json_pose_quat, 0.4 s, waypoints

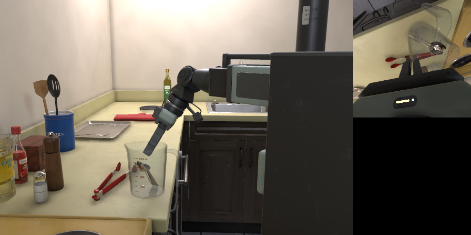R -67 654 116, -38 34 -86, -76 -65 8, 8. Camera -654 -128 410, 66 73 -19, 74 -67 0
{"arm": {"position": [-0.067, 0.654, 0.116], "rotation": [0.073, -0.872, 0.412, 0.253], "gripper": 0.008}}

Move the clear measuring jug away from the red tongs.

{"arm": {"position": [-0.067, 0.653, 0.167], "gripper": 0.000}}
